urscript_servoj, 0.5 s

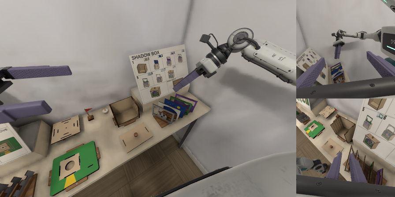R joints 72 75 -58 103 -63 76 -17, 463 -266 265, 20 62 -76, 73 -61 -31, 24. L joints 33 36 4 115 -57 83 -32, 376 117 427, -2 -100 -7, -100 2 2, 128. Torso joints 384. Base. Camera 148 -24 556, 68 -21 -70, -30 -95 0
servoj([1.2500, 1.3144, -1.0172, 1.8021, -1.0960, 1.3236, -0.3011]) # right
rq_move(208) # right
servoj([0.5754, 0.6251, 0.0702, 2.0156, -0.9907, 1.4402, -0.5633]) # left
rq_move(0) # left
set_torso([0.384])
set_base([0.000, 0.000, 0.0000])

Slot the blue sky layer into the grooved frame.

servoj([1.2897, 1.1913, -1.1904, 1.8435, -1.5865, 1.3999, -0.0937]) # right
servoj([0.5733, 0.6241, 0.0706, 2.0154, -0.9907, 1.4408, -0.5653]) # left
